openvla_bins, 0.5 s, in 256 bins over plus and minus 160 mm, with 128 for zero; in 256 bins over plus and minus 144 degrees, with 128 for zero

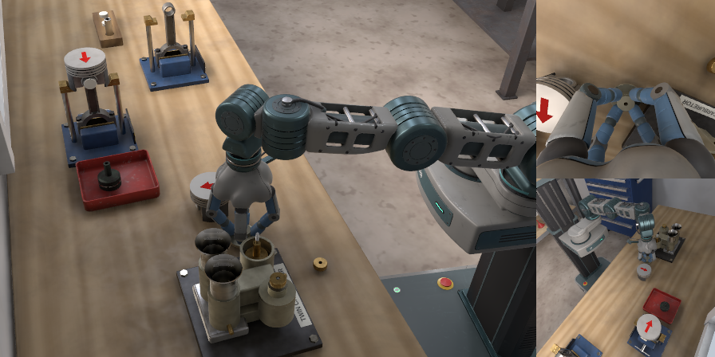R -47 92 1182, -3 76 65, -5 65 -76, 23, tips 0 -21 157, 22 0 157, 0 21 157, -21 0 157. Camera 875, 3 -76 -65

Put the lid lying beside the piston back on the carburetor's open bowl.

133 89 77 128 128 128 11 128 132 126 123 128 125 128 123 124 133 128 125
